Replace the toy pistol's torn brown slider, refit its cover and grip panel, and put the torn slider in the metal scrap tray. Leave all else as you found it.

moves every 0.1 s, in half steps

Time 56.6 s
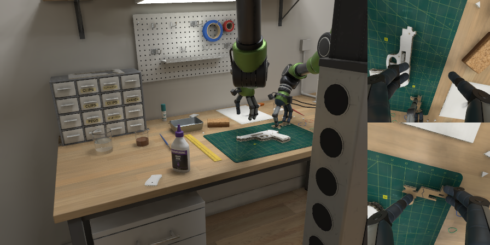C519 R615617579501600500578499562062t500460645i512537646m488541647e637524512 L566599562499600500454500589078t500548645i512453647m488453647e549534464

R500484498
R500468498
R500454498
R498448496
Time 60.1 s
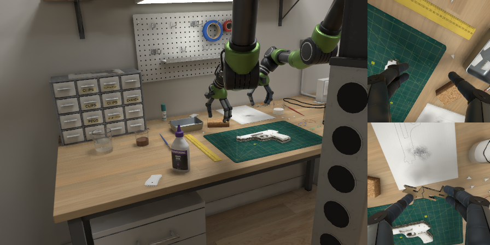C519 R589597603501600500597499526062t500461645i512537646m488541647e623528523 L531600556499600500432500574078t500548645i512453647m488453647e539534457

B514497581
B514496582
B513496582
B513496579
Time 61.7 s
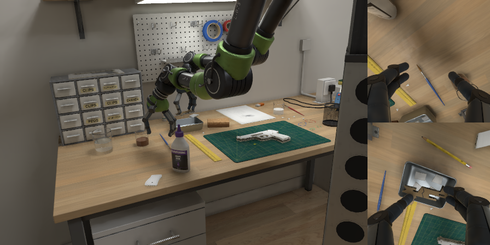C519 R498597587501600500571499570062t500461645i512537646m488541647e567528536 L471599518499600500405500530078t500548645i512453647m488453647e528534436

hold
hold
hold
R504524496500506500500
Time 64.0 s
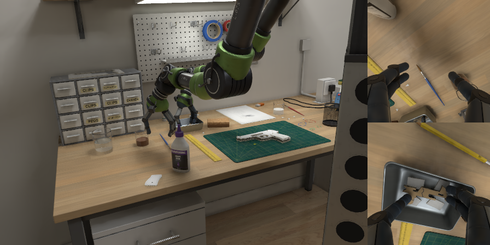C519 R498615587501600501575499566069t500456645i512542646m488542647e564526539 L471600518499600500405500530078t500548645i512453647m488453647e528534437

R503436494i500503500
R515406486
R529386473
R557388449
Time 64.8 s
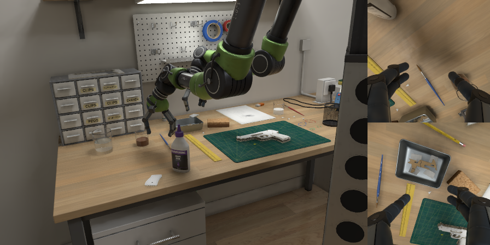C519 R510590576501600501575499566073t500454645i512545646m488544647e580537522 L471599518500600500405500530078t500548645i512453647m488453647e528534437

hold
hold
hold
hold
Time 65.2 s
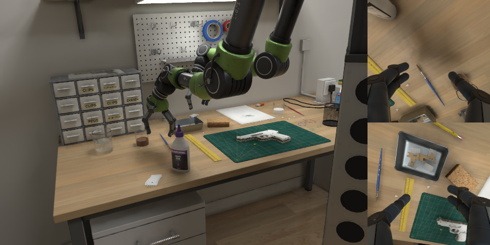C519 R513588574501600501575499566073t500454645i512545646m488544647e582538520 L471600518500600500405500530078t500548645i512453647m488453647e528534437

hold
hold
hold
hold
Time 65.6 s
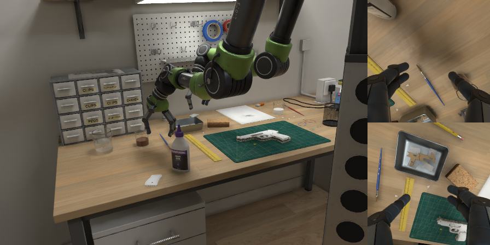C519 R513588574501600501575499566073t500454645i512545646m488544647e582538520 L471599518499600500405500530078t500548645i512453647m488453647e528534437

hold
hold
hold
hold
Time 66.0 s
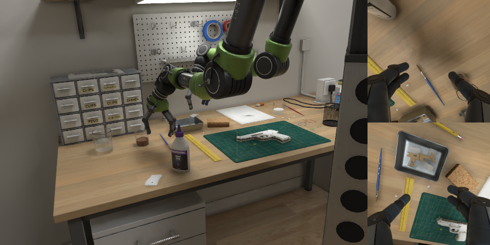C519 R513588574501600501575499566073t500454645i512545646m488544647e582538520 L471600518500600500405500530078t500548645i512453647m488453647e528534437

done
